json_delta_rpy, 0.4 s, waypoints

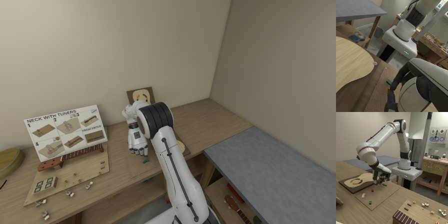R 534 57 37, 0 -2 -100, -100 4 0, 0, tips 25 51 155, 26 79 157, 9 63 90, -14 59 80, -31 59 73. Base. Camera 22 119 725, 74 -35 -58, -43 -90 0

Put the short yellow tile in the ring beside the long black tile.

{"arm": {"position": {"x": 31.2, "y": -81.7, "z": 10.5}, "rotation": {"roll": -2.8, "pitch": 2.4, "yaw": 31.0}, "thumb": {"thumb_x": 1.0, "thumb_y": 9.8, "thumb_z": -4.5}, "index": {"index_x": 2.2, "index_y": -9.0, "index_z": -4.3}, "middle": {"middle_x": 0.0, "middle_y": 0.7, "middle_z": -0.8}, "ring": {"ring_x": -0.1, "ring_y": 1.1, "ring_z": -0.6}, "little": {"little_x": 0.1, "little_y": 0.8, "little_z": -0.8}}}
